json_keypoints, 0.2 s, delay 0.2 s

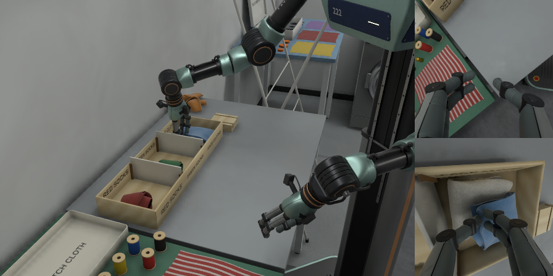R 449 -462 73, -24 -23 -94, -69 -65 33, 0, tips 0 -10 147, 12 6 148, -12 6 148. L 426 170 107, 33 -41 -85, -94 -8 -33, 30, tips 0 24 146, 12 -23 147, -12 -23 147. Base. Camera 854 811 800, -32 -81 -50, -93 37 -1
{"right": {"points": [477.6, -434.8, 186.2, 455.9, -455.5, 69.5, 442.2, -468.5, 76.1], "thumb": [0.0, -10.5, 146.9], "index": [11.5, 6.1, 147.7], "middle": [-11.5, 6.3, 148.5]}, "left": {"points": [386.3, 218.9, 208.2, 403.2, 167.6, 98.2, 449.7, 171.4, 114.8], "thumb": [0.0, 23.9, 145.6], "index": [11.5, -22.7, 146.6], "middle": [-11.5, -22.9, 146.8]}, "base": [0.0, 0.0, 0.000]}

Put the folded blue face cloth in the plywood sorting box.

{"right": {"points": [472.7, -440.4, 184.1, 454.3, -457.8, 66.3, 440.4, -471.0, 72.1], "thumb": [0.0, -4.5, 143.9], "index": [11.5, 4.1, 145.7], "middle": [-11.5, 3.3, 145.4]}, "left": {"points": [386.1, 218.9, 208.3, 402.9, 167.5, 98.3, 449.6, 171.4, 114.8], "thumb": [0.0, 23.2, 145.5], "index": [11.5, -22.8, 146.5], "middle": [-11.5, -23.0, 146.8]}, "base": [0.0, 0.0, 0.001]}
